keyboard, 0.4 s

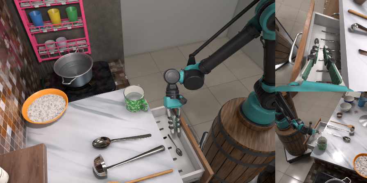R 176 879 557, 8 74 -66, -96 -11 -24, 16. Camera 1000, 0 74 67, 100 1 0

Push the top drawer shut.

> d68 r21 w26 q1 l1 z9
